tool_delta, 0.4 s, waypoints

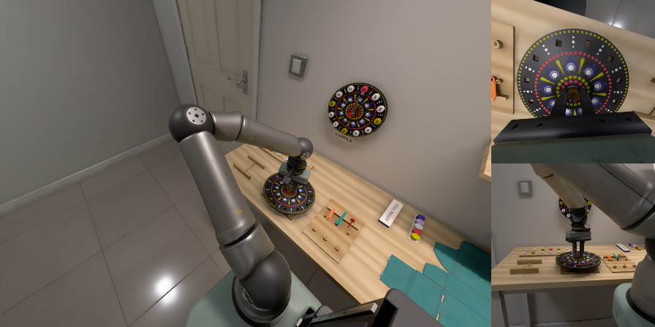R 186 617 453, 0 100 0, -88 0 47, 23. Base. Camera 673, 0 72 70, 100 0 0

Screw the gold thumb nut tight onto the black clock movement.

R500500500500500532494
